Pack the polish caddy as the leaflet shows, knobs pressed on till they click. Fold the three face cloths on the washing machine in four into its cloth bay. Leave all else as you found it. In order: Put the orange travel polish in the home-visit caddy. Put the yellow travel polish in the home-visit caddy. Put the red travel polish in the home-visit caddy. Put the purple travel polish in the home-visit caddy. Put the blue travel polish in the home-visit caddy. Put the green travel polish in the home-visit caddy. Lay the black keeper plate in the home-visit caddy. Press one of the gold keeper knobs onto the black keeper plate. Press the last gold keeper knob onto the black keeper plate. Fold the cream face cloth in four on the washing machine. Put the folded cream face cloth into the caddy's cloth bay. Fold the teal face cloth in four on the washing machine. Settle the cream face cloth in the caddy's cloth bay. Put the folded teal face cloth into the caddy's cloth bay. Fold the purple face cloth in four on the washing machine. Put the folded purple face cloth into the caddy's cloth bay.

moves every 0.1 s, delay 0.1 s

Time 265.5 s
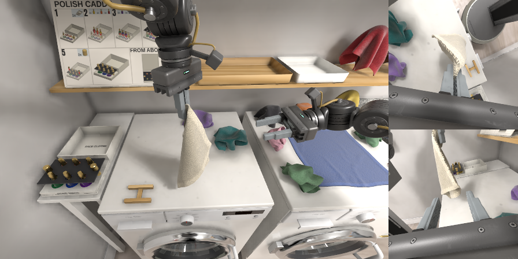C541 R545584342403521492491500600050e643556286 L490565335508599493439499421003e438482289 E497541

R461522505499486505500
R458524505498484506500
R460523504498484506500
R464521504498486505500
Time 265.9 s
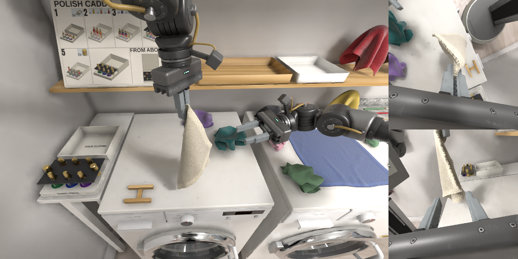C541 R531591344405514473473501596047e632562302 L490565335508599493439499421003e438482289 E497541

R473515503499490504497
R481510501500493503497
R491505500500497502497
hold
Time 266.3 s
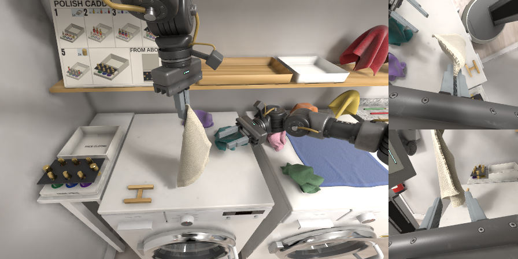C541 R519598345410507458458500591044e618568313 L490565335508599493439499421003e438482288 E497541

hold
hold
hold
hold
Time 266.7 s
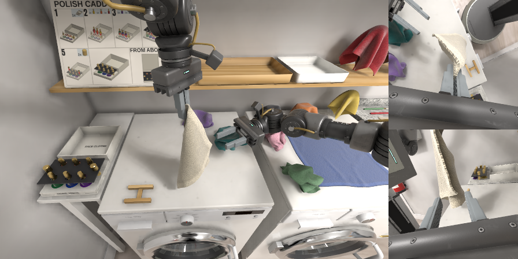C541 R518598345410507457457500590044e617569314 L490565335508599493439499421003e438482289 E497541

hold
hold
hold
hold
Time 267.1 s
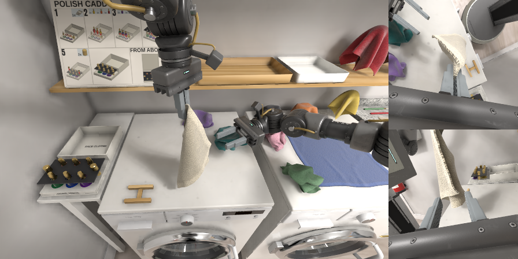C541 R518598345410507457457500590044e617569314 L490565335508599493439499421003e438482289 E497541

hold
hold
hold
hold
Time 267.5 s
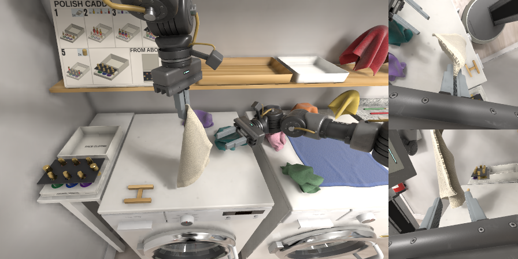C541 R518598345410507457457500590044e617569314 L490565335508599493439499421003e438482289 E497541

hold
hold
hold
hold
hold
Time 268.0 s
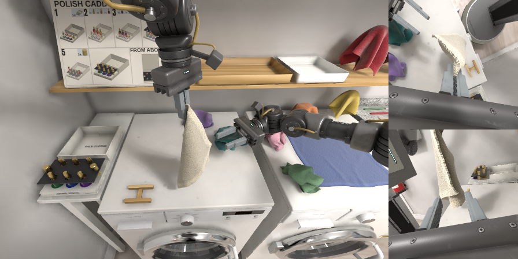C541 R518598345410507457457500590044e617569314 L490565335508599493439499421003e438482289 E497541

hold
hold
R496500498500499499500
R491500497501499499500
